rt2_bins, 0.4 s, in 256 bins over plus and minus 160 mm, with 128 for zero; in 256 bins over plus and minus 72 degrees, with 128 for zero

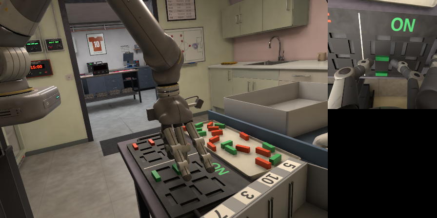R 522 -233 58, 0 -3 -100, 16 -99 3, 45, tips 0 -36 176, 30 125 157, 0 33 178, -30 125 157. Camera 398 -765 337, 19 95 -24, 97 -22 -11

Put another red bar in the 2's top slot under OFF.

0 176 161 137 127 128 123 175 128 127 128 128 128 128 128 129 128 128 128 128
